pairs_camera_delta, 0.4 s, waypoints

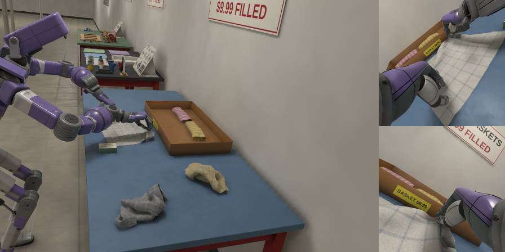R -221 9 1617, 47 71 53, 82 -57 2, 0, tips 15 39 124, 22 50 125, 4 49 124, -12 47 121. L -479 -51 1737, -12 94 33, -99 -11 -6, 26, tips 15 -27 124, 21 -67 125, 4 -67 125, -13 -68 122. Base. Camera 694, 12 -92 -37

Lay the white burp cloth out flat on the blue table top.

R: position x=+0 y=+0 z=+0 grip=+1 thumb thumb_x=+5 thumb_y=+35 thumb_z=-18 index index_x=-4 index_y=-22 index_z=-11 middle middle_x=+1 middle_y=-7 middle_z=-4 ring ring_x=+0 ring_y=+0 ring_z=+0 | L: position x=-7 y=+20 z=-4 rotation rx=+0.0 ry=+0.0 rz=+0.1 grip=+1 thumb thumb_x=+0 thumb_y=+0 thumb_z=+0 index index_x=+0 index_y=+0 index_z=+0 middle middle_x=+0 middle_y=+0 middle_z=+0 ring ring_x=+0 ring_y=-1 ring_z=+0 | base forward=+0 left=+0 turn_left=+0.0
